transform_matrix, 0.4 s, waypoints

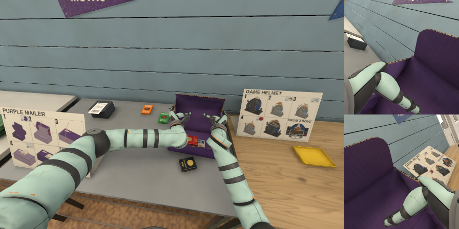R 651 -108 177, 86 49 -17, 50 -87 0, 81, tips 13 -7 104, 18 89 104, 3 89 105. L 649 51 177, 87 -46 -17, -47 -88 1, 81, tips 13 11 103, 18 -83 106, 3 -89 105. Base. Head 9 35. Camera 145 14 598, 73 13 -67, 16 -99 -2
right matrix: 0.151 0.495 0.856 0.651 0.083 -0.869 0.488 -0.108 0.985 -0.003 -0.172 0.177; gripper: 0.081; thumb: 0.013 -0.007 0.104; index: 0.018 0.089 0.104; middle: 0.003 0.089 0.105
left matrix: 0.150 -0.470 0.870 0.649 -0.074 -0.883 -0.464 0.051 0.986 0.005 -0.167 0.177; gripper: 0.081; thumb: 0.013 0.011 0.103; index: 0.018 -0.083 0.106; middle: 0.003 -0.089 0.105
base: 0.000 0.000 0.000
head: 0.158 0.611

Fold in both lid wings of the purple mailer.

right matrix: 0.150 0.498 0.854 0.651 0.083 -0.867 0.491 -0.106 0.985 -0.002 -0.171 0.176; thumb: 0.013 -0.007 0.103; index: 0.017 0.085 0.105
left matrix: 0.150 -0.472 0.868 0.649 -0.076 -0.881 -0.466 0.048 0.986 0.004 -0.169 0.177; gripper: 0.069; thumb: 0.012 0.011 0.103; index: 0.017 -0.074 0.107
